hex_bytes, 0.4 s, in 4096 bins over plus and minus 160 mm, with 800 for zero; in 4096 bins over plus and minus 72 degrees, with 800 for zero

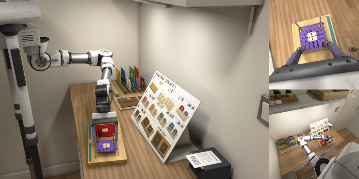R -131 655 990, 10 81 -58, -99 0 -16, 87. Base. Camera 702, 0 38 92, 100 0 0

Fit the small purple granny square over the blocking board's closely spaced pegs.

7E37FF8338008008004B9800800800
